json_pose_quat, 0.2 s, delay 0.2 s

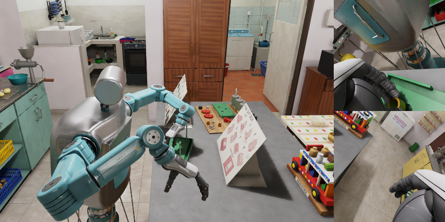R 493 -330 282, 0 0 -100, 100 0 0, 96, tips 15 -12 123, 21 106 124, 4 106 125. L 327 265 66, -3 1 -100, 51 86 0, 16, tips 16 -30 124, 24 -60 126, 7 -62 125. Base. Camera 582 -984 854, -20 89 -41, 98 22 -1
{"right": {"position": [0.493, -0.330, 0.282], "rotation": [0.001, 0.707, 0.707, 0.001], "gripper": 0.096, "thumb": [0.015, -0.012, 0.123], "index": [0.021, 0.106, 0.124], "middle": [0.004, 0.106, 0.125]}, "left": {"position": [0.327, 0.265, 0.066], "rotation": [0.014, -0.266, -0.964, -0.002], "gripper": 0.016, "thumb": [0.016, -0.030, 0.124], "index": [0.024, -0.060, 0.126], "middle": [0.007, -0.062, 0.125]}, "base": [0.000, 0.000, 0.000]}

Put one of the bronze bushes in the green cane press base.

{"left": {"position": [0.327, 0.266, 0.056], "rotation": [0.000, -0.265, -0.963, -0.047], "gripper": 0.002, "thumb": [0.016, -0.041, 0.121], "index": [0.023, -0.054, 0.124], "middle": [0.006, -0.057, 0.123]}}
